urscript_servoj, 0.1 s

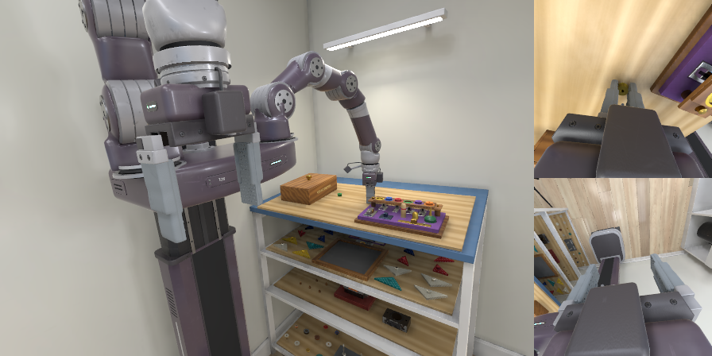R joints 12 -5 28 118 0 39 -12, 331 -246 315, 0 0 -100, 0 -100 0, 94. L joints 75 57 38 58 -1 27 -60, 177 616 25, 0 0 -100, 24 -97 0, 19. Torso joints 874. Base. Camera 551 -401 405, -66 72 -23, 75 65 -11
servoj([0.2128, -0.0849, 0.4887, 2.0619, 0.0010, 0.6772, -0.2137]) # right
rq_move(0) # right
servoj([1.3014, 0.9914, 0.6684, 1.0129, -0.0097, 0.4678, -1.0536]) # left
rq_move(202) # left
set_torso([0.874])
set_base([0.000, 0.000, 0.0000])

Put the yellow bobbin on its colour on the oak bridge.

servoj([0.2152, -0.0842, 0.4890, 2.0615, 0.0018, 0.6765, -0.2166]) # right
servoj([1.2892, 0.9061, 0.6886, 1.0754, -0.0105, 0.4709, -1.0668]) # left
rq_move(217) # left
